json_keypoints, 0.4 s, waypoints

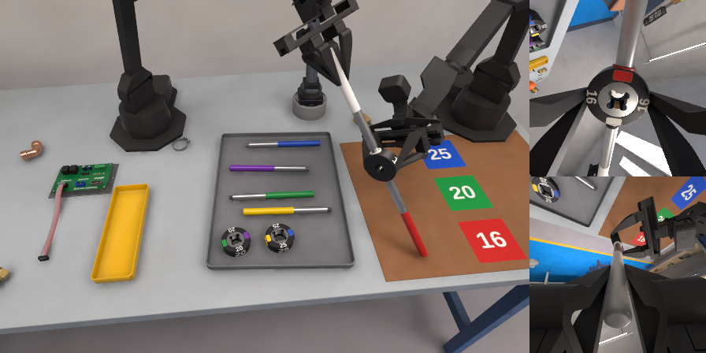R 338 -5 329, 42 48 -77, -62 77 14, 15. L 407 78 191, 79 -61 2, 51 68 53, 59. Camera 839 -132 647, -67 -1 -75, 2 100 -2
{"right": {"points": [287.8, -61.9, 421.3, 349.0, -18.3, 326.1, 327.1, 9.2, 331.2]}, "left": {"points": [312.0, 151.6, 188.0, 427.0, 104.8, 211.8, 386.5, 51.1, 169.6]}}

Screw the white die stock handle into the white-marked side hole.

{"right": {"points": [288.3, -62.6, 421.0, 338.0, -16.8, 321.0, 340.6, 4.1, 335.2]}, "left": {"points": [312.1, 151.6, 187.9, 424.5, 101.4, 208.9, 389.1, 54.6, 172.4]}}
